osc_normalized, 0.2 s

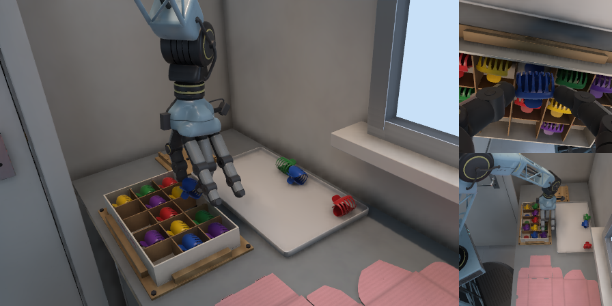R 637 50 101, -13 4 -99, -38 -93 2, 44, tips 0 -36 176, 30 120 162, 0 31 178, -30 122 159. Base. Camera 47 -392 527, 77 45 -46, 47 -88 -8

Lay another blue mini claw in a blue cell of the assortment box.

[-0.026, 0.002, -0.011, 0.007, 0.001, -0.145, 0.47, 0.000, 0.000, 0.000, 0.000, 0.000, 0.000, 0.000, 0.000, 0.000, 0.000, 0.000, 0.000, 0.000, 0.000, 0.000]
